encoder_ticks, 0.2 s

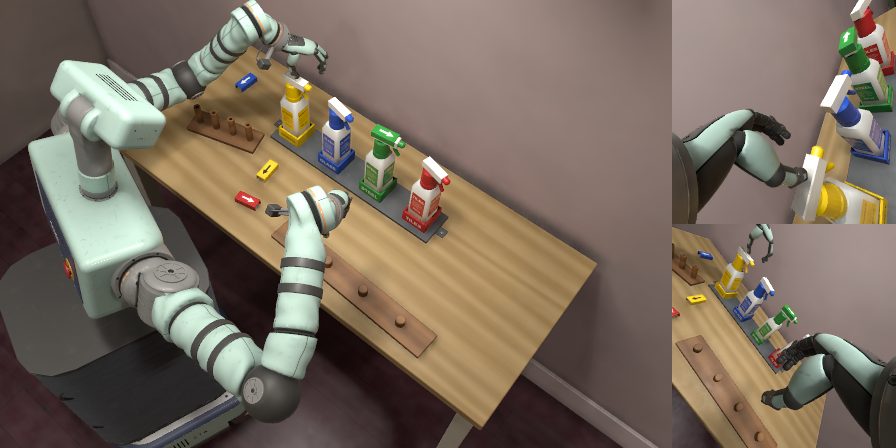R joints 78 101 -31 124 132 -87 48, 430 -259 306, 0 0 -100, 87 50 0, 40, tips 12 13 105, 20 65 106, 6 66 105. L joints 70 33 -9 101 86 -131 69, 607 161 247, 11 -3 -99, -96 26 -12, 45, tips 13 -11 104, 20 -68 105, 6 -68 105. Torso joints 180. Base. Camera 97 -831 1385, 27 45 -85, 86 -50 0
2931,3196,1694,3462,3553,1064,2593,40,12,13,105,20,65,106,6,66,105,2845,2424,1946,3196,3026,557,2836,45,13,-11,104,20,-68,105,6,-68,105,180,0,0,2048

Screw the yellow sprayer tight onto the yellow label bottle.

2930,3196,1694,3462,3553,1064,2592,41,13,12,105,20,65,106,6,66,105,2857,2475,1920,3201,3170,471,2933,45,13,-10,104,20,-68,105,6,-67,105,180,0,0,2048
